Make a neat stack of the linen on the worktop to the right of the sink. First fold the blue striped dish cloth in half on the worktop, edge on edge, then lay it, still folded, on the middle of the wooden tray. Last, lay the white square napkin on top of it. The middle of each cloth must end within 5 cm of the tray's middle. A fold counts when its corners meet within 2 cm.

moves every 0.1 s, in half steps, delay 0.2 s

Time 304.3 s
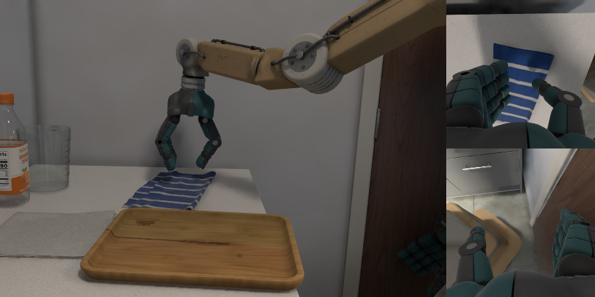C511 R651652565434575504509503600156t500404681i543593684m514593684r486593684l457593684e722537520 L477562538492600505598507517053t500541680i543462684m514462684r486462684l457462684e543503478

L494484450503440496500t500501500i500499500m500499500r500499500l500499500
L498486452504440498500
L498486450504440498500t500499500
L496486450506442497500t500496500i500501500m500501500r500501500l500501500
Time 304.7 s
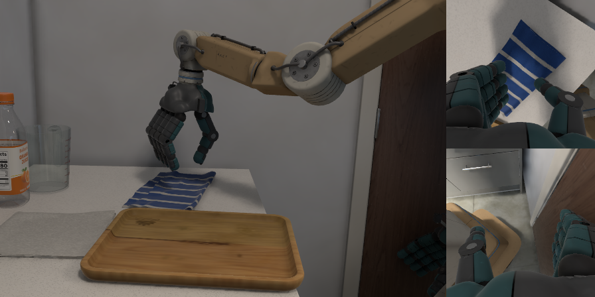C511 R651652566434575504509503600156t500404681i543593684m514593684r486593684l457593684e722537520 L475560527492600504580504559061t500544680i543458683m514458683r486458683l457458683e542506469

L496486450506442497500t500498500i500503500m500503500r500503500l500503500
L496486452504440498500t500496500i500502500m500502500r500502500l500502500
L496488456504444498500t500493499i500504500m500504500r500504500l500504500
L498488466502458498500t500498500i500501500m500501500r500501500l500501500
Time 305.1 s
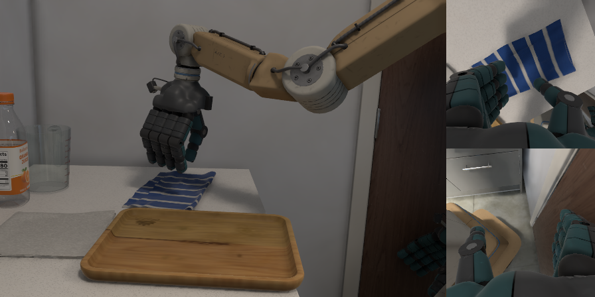C511 R651652565434575504509503600156t500404681i543593684m514593684r486593684l457593684e722537520 L474558516492600504546500589058t500543680i543459683m514459683r486459683l457459683e540508460

L499492476502474498500t500501500i500501500m500501500r500501500l500501500
L501494492502488500500
L504496498
hold
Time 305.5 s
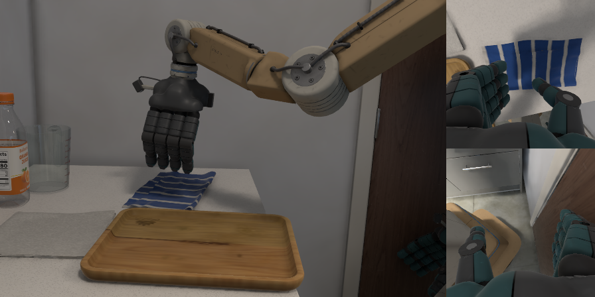C511 R651652565434575504509503600156t500404681i543593684m514593684r486593684l457593684e722537520 L472556509492600504519497598053t500540680i543461683m514461683r486461683l457461683e540507455

hold
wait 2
L502496502
hold
hold
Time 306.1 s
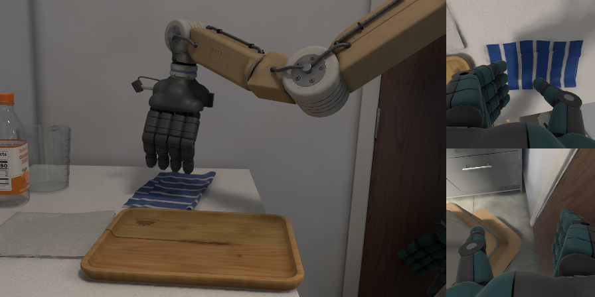C511 R651652565434575504509503600156t500404681i543593684m514593684r486593684l457593684e722537520 L472556510492600504518497598054t500541680i543461683m514461683r486461683l457461683e540508455

L504496501t500501500
L507496507498502500500t500502500i500499500m500499500r500499500l500499500
L510498513498504498500t500503500i500497500m500497500r500497500l500497500
L511500521498506498500t500505500i500496500m500496500r500496500l500496500
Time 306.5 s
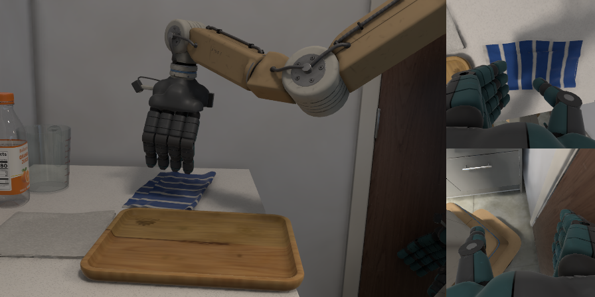C511 R651652565434575504509503600156t500404681i543593684m514593684r486593684l457593684e722537520 L473556510492600504519498598055t500542680i543461683m514461683r486461683l457461683e540508456

L514502528498508498500t500503500i500498500m500498500r500498500l500498500
L516504530498510498500t500506500i500495500m500495500r500495500l500495500
L516504528500510498500t500503500i500497500m500497500r500497500l500497500
L516502528500510498500t500507500i500493500m500493500r500493500l500493500
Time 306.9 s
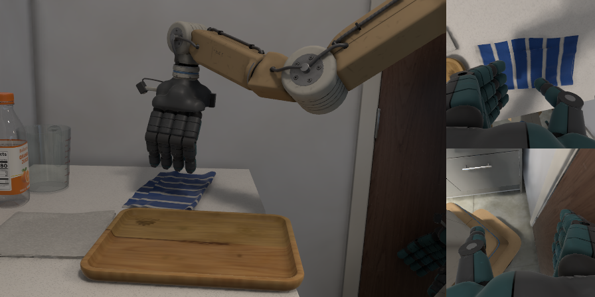C511 R651652565434575504509503600156t500404681i543593684m514593684r486593684l457593684e722537520 L475558516494600502525499597062t500545680i543458683m514458683r486458683l457458683e540507462

L516502528498510498500t500503500i500498500m500498500r500498500l500498500
L516502530498510498500t500507500i500493500m500493500r500493500l500493500
L514502530500510498500t500503500i500498500m500498500r500498500l500498500
L514504530500508498500t500508500i500493500m500493500r500493500l500493500
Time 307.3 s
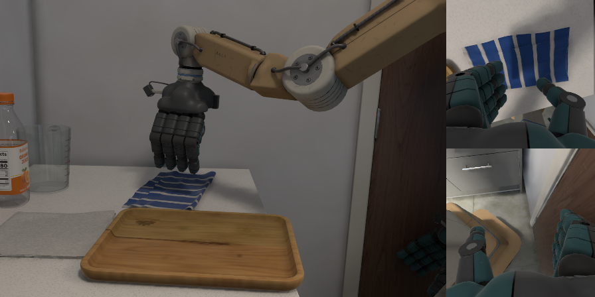C511 R651652565434575504509503600156t500404681i543593684m514593684r486593684l457593684e722537520 L478559522496600502532500595071t500550680i543453683m514453683r486453683l457453683e542506468

L513504526498508498500t500503500i500498500m500498500r500498500l500498500
L516502528498510498500t500508500i500493500m500493500r500493500l500493500
L516504528500510498500t500503500i500498500m500498500r500498500l500498500
L514502528500510498500t500508500i500493500m500493500r500493500l500493500
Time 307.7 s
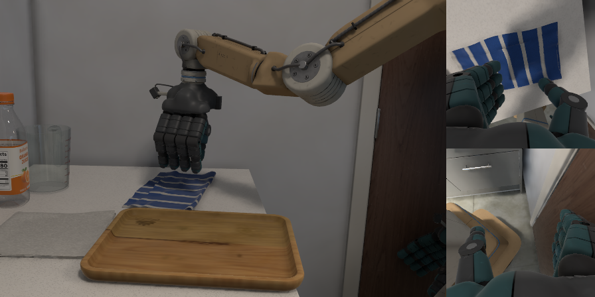C511 R651652565434575504509503600156t500404681i543593684m514593684r486593684l457593684e722537520 L481561529498600501539500592081t500555680i543448683m514448683r486448683l457448683e543505474

L516506528500510498500t500503500i500498500m500498500r500498500l500498500
L513520523500506500500t500507500i500493500m500493500r500493500l500493500
L510534515500504500500t500507500i500494500m500494500r500494500l500494500
L507532505
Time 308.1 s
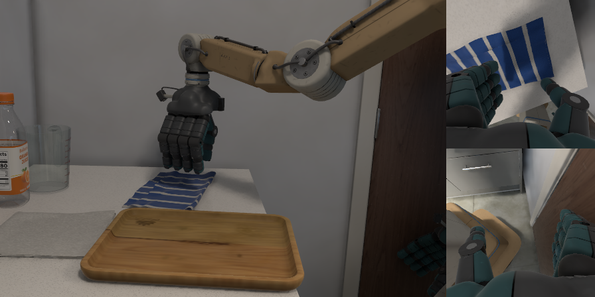C511 R651652566434575504509503600156t500404681i543593684m514593684r486593684l457593684e722537520 L483564535500600500545500589091t500560680i543443684m514443684r486443684l457443684e544504479

L502520500
L502508498
hold
hold
